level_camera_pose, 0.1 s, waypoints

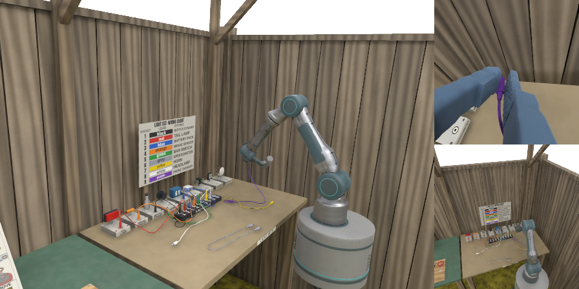R 239 554 1967, 20 40 90, 78 48 -39, 10. Base. Camera 1619, 1 23 97, 100 -5 0
R560639742520540590578548461010 B500500500

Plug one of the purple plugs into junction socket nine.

R559630737521544587566559454005 B500499500
